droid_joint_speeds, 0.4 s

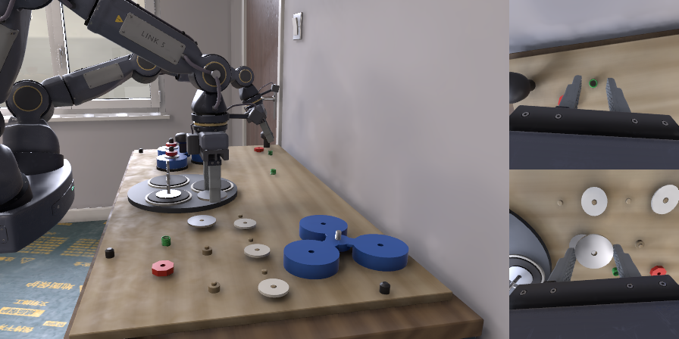R joints 8 33 5 87 -26 61 5, 515 -283 98, 0 0 -100, 7 -100 0, 57. L joints 11 68 0 26 -9 59 -26, 771 324 77, 42 -10 -90, -23 -97 0, 37. Torso joints 518. Base. Camera 448 -1061 358, 18 95 -27, 98 -19 0

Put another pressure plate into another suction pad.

[-0.44, 0.16, 0.06, -0.18, 0.01, 0.19, 0.39, 0.57, 0.00, 0.00, 0.00, 0.00, 0.00, 0.00, 0.00, 0.66, 0.000, 0.000, 0.000, 0.000]
